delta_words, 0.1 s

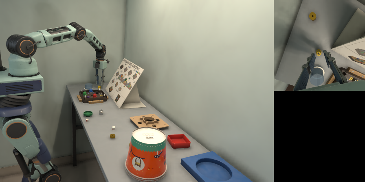R -273 491 1683, 0 100 0, 91 0 -41, 36. Base. Camera 543, 2 31 95, 100 -7 0

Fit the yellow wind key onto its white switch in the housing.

R up 1 tipaway 0 B500500500
